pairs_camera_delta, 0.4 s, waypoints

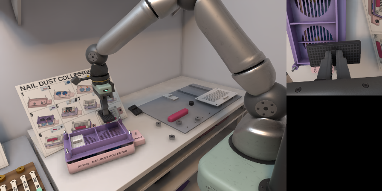R -152 62 748, 5 92 39, -46 -32 83, 7. Base. Camera 492, -5 -92 -39

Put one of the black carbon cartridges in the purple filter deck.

position x=-47 y=+45 z=-55 rotation rx=+0.1 ry=+2.4 rz=+1.5 grip=-7 | base forward=+0 left=+0 turn_left=+0.0
